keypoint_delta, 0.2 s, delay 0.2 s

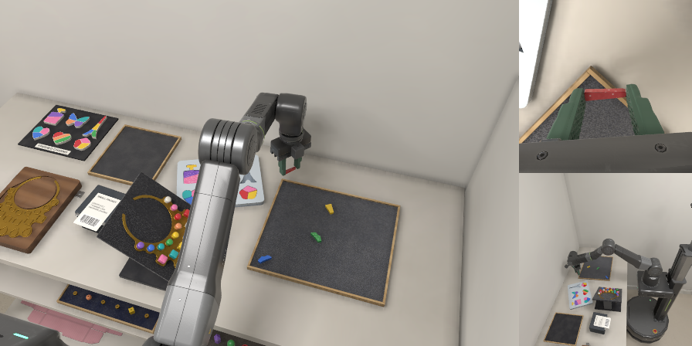R 75 1019 974, 0 100 0, 85 0 52, 41. Base. Camera 1084, -1 73 68, 100 2 0

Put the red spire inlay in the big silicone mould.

R425501541535500477466500521 B500500500
